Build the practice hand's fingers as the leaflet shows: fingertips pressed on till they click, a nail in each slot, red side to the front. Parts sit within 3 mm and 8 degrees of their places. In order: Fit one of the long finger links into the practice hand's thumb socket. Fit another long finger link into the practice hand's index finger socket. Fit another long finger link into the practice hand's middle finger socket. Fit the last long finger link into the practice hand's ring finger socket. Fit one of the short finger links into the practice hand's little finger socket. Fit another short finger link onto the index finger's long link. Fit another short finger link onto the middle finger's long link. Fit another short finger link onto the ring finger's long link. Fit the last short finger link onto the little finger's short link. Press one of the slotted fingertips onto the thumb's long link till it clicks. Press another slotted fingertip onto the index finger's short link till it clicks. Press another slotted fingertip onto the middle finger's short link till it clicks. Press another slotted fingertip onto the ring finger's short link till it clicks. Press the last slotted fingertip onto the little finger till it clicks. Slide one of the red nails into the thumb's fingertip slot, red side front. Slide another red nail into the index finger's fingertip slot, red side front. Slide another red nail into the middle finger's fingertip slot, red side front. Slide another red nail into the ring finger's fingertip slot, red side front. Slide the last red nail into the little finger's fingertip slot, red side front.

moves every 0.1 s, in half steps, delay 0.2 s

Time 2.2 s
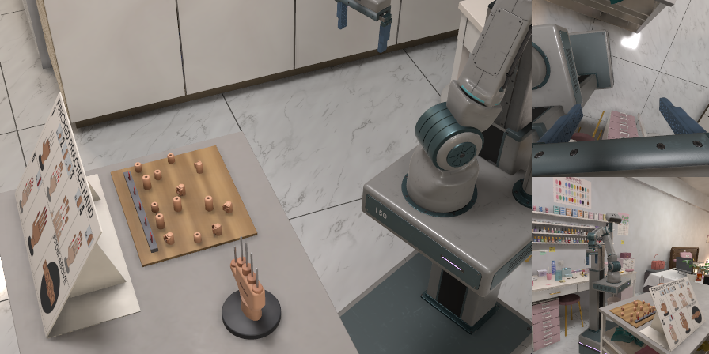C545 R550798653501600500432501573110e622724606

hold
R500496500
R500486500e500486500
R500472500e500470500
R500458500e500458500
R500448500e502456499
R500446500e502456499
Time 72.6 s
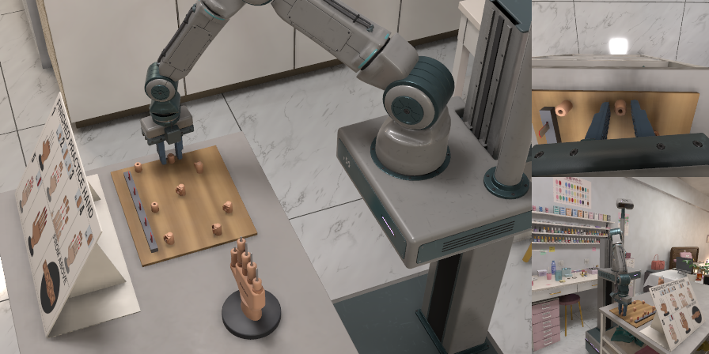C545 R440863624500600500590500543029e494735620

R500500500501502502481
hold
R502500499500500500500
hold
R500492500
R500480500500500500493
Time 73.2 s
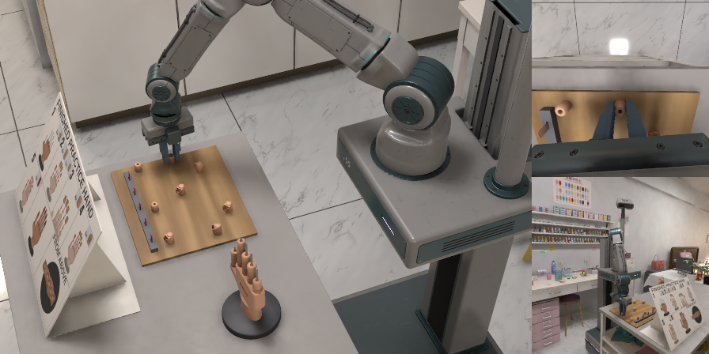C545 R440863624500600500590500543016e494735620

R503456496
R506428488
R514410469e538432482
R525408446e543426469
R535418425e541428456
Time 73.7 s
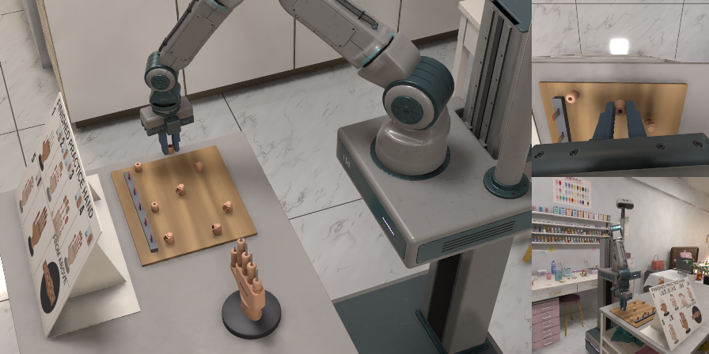C545 R441850622500600500590500543016e499725618

R538432409e537434447
R543444400e535440443
R545450399e535446443
R545450399
R545448399
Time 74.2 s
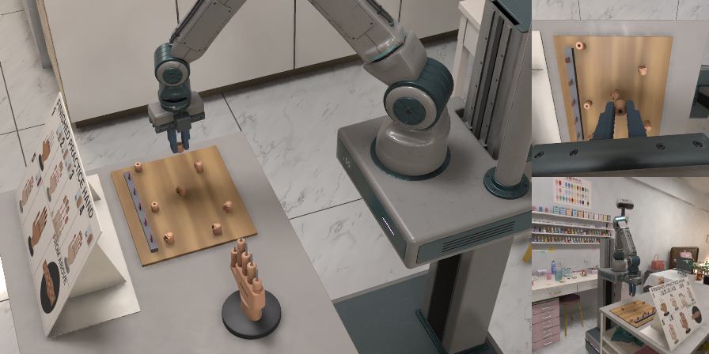C545 R450834602499600500590500543016e507711607

R545448399
R546450401
R545450399
R545448399
R545450399e544472463
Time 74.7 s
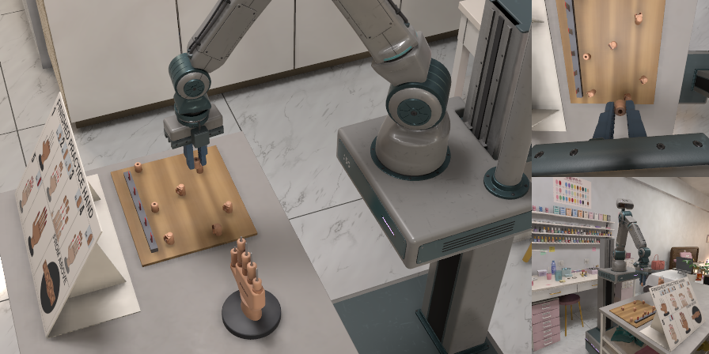C545 R461821576499600500590500543016e518699592

R547452398
R546458396
R547466393
R549480390
R549490390499500498500
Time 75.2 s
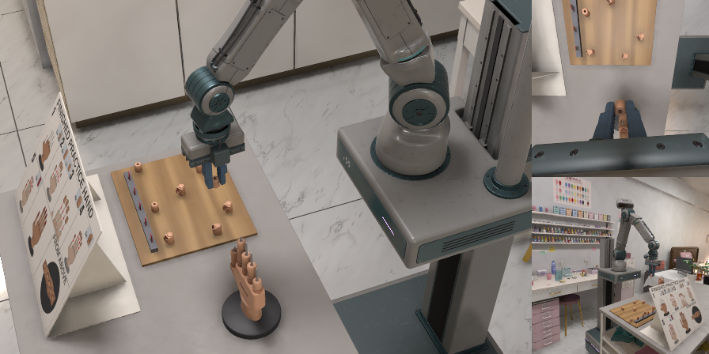C545 R472809550499600500590500543016e529692582

R547500393
R544504401
R535504421e492508473
R523502447
R511500472
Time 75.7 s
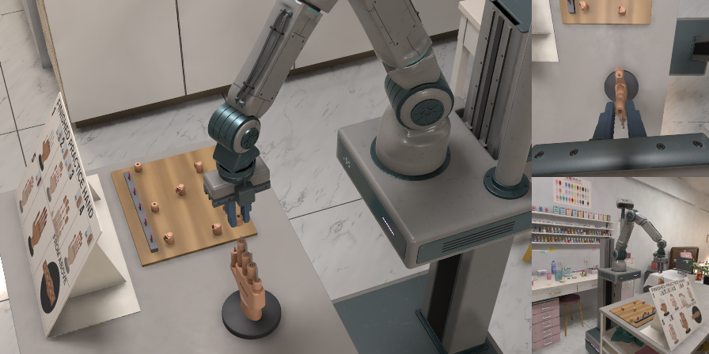C545 R484808524500600501590500543016e532691571

R507500486
hold
hold
hold
hold
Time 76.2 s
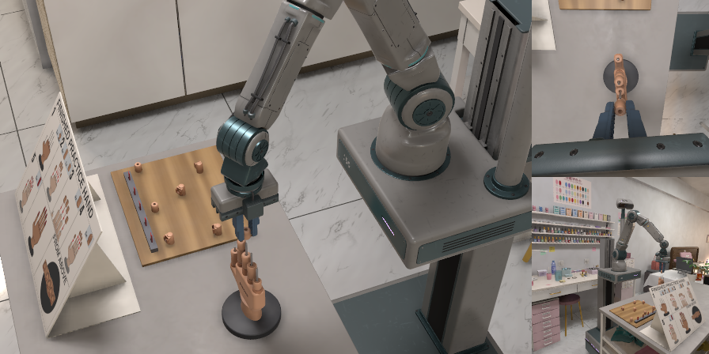C545 R487808518500600500590500543016e531692568

R500500500
R500504500
R500510500
R500516500
R500516500
R500516500
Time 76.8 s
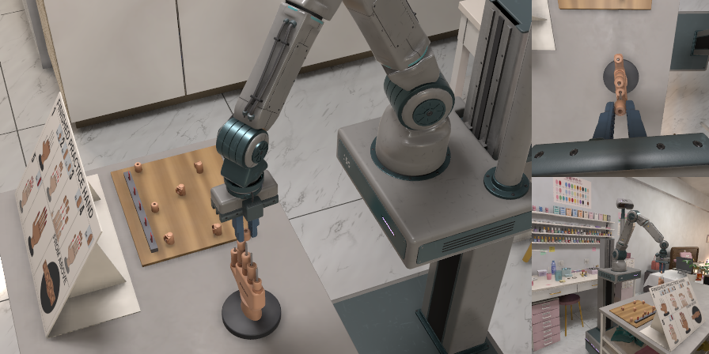C545 R486809518500600500590500543016e530693568

R500516500501500502500
R500520500
R500526500
R500532500
R499534498
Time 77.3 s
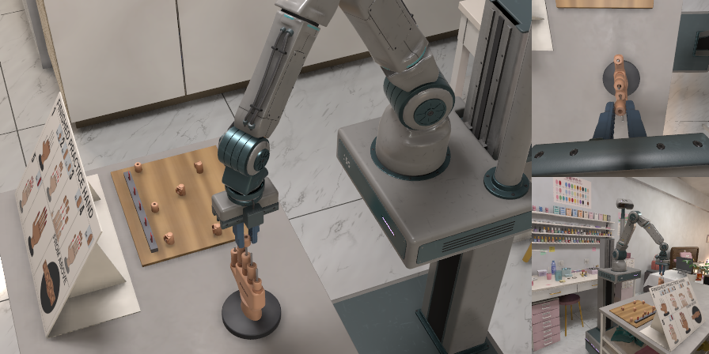C545 R487814518499600501590500543015e528694566

R500528500
R500518500
hold
R500502500
hold
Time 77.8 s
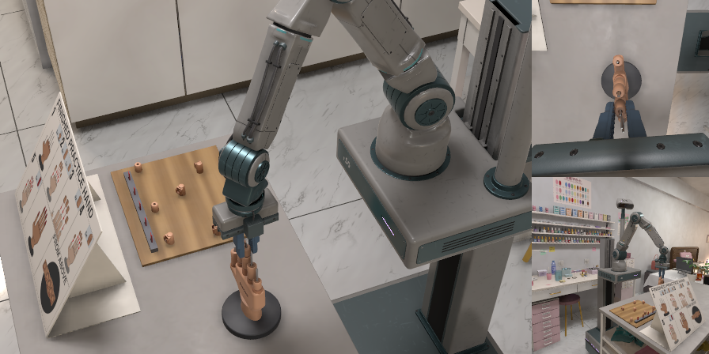C545 R486820518499600501590500543015e524697564

hold
R500500500500500500514
hold
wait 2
R500492500
R500480500499500498500
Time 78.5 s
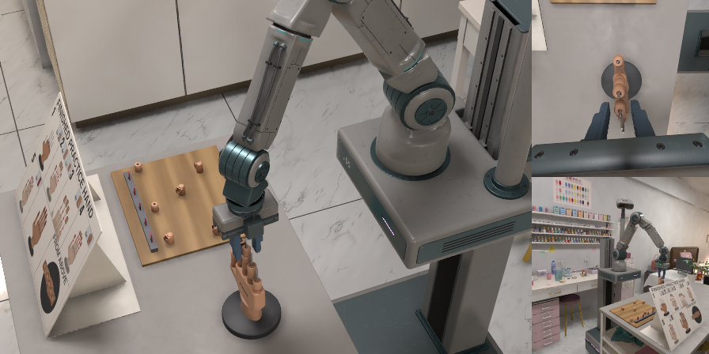C545 R486821518499600501590500543029e524697564

R493458508
R483438524
R464438546
R448462567500496500500e505490544
R435496582500490500500
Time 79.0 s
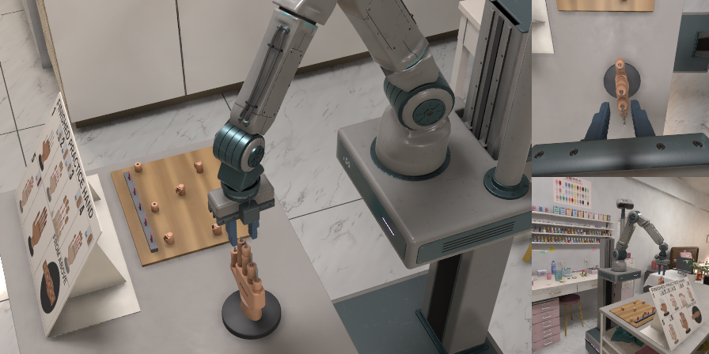C545 R484811521500600500590500543029e528694567

R430522586500482500500
R435540582500472500500
R440552578500462500500
R441560575501456502500
R441562575501454502500
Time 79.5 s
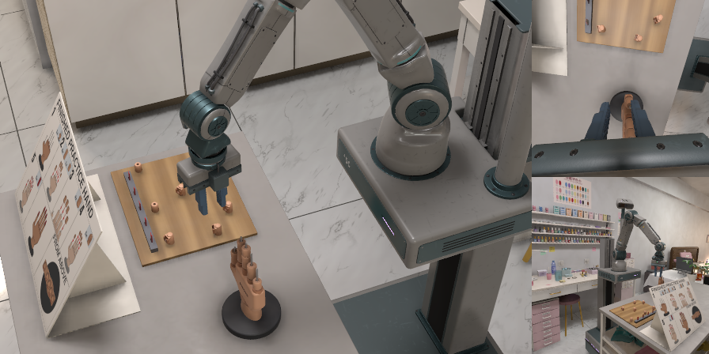C545 R469814541500600500583500556029e523695577

R442562574501454502500e438548552
R442562574500454500500
R442564574500454500500
R444564573501454502500
R444562573501456502500
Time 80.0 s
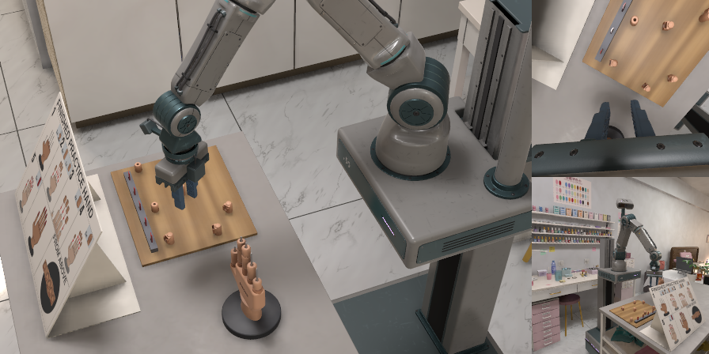C545 R454830560501600500554500584029e508706589

R442562574501456502500
R443562571501458502500
R448560567501464502500e465568552
R458546556500474500500
R472530538500486500500
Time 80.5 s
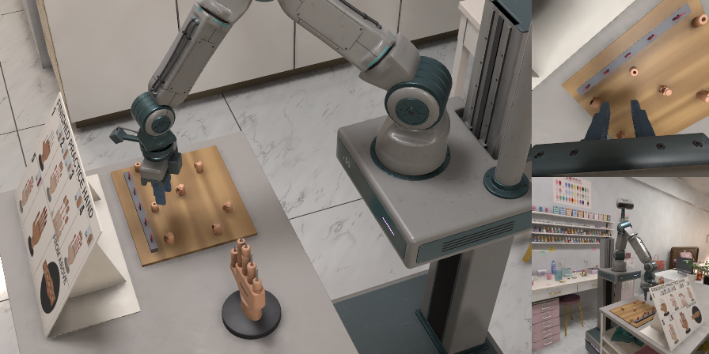C545 R439846578500600500518500598029e496722602

R483516519501494502500
R493508508501498502500
R497504504
hold
hold
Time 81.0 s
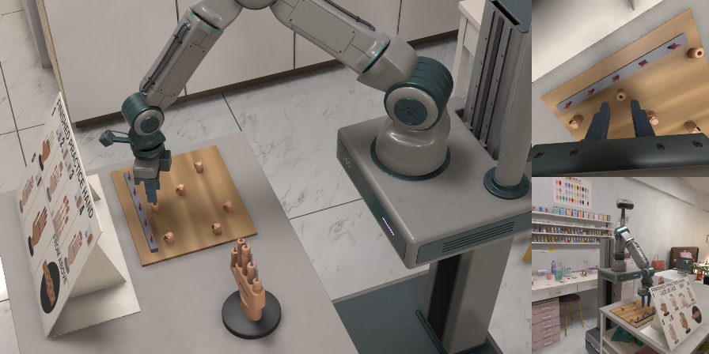C545 R434852585500600500508500600029e492731609

hold
R500510500
R500522500
R497540499
R497548499
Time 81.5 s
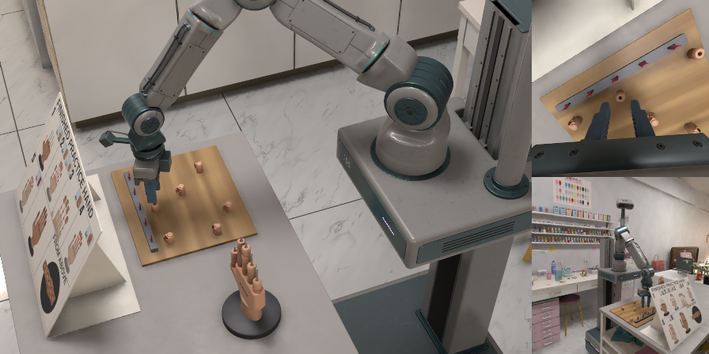C545 R434853586500600500508500600029e492731609

R500542500
R500528500
R500514500
R499508498
hold
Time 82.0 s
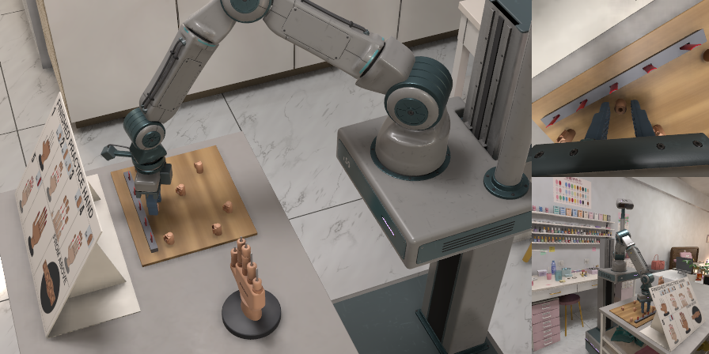C545 R434862586500600500508500600029e488738608

R500502500
hold
hold
R500500500500500500481
hold
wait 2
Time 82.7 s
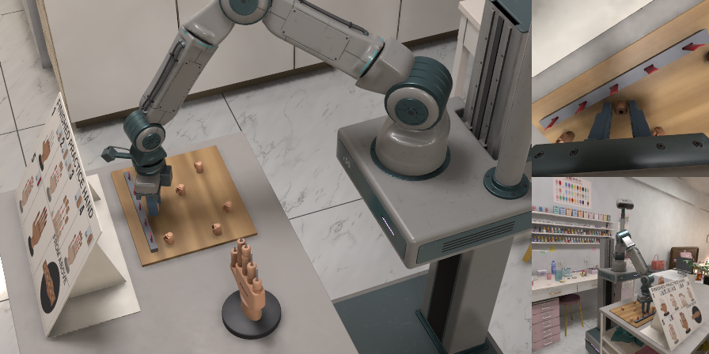C545 R434863585500600500508500600016e487738608

R500496500
R500486500500500500490
R502470499
R505440493
R512414483e534442502
R526402466e541430494
